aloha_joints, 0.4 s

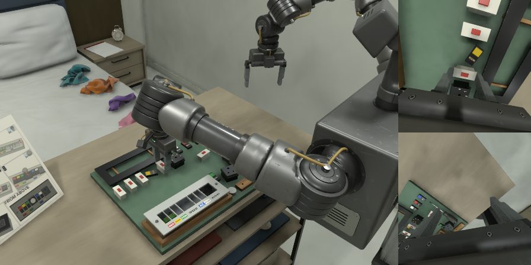R joints 137 19 -130 105 -58 37 -151, 511 -189 251, 0 0 -100, -62 -78 0, 110. L joints 104 18 -123 77 -64 19 -124, 612 212 55, 0 0 -100, 100 -7 0, 49. Torso joints 686. Base. Camera -124 779 848, 57 -58 -59, -71 -70 0
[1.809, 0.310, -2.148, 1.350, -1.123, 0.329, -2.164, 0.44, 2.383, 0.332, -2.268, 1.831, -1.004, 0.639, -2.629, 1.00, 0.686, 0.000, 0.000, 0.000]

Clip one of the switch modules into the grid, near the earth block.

[1.895, 0.444, -2.121, 1.575, -1.160, 0.291, -2.104, 0.35, 2.384, 0.331, -2.267, 1.831, -1.004, 0.640, -2.627, 1.00, 0.686, 0.000, 0.000, 0.000]
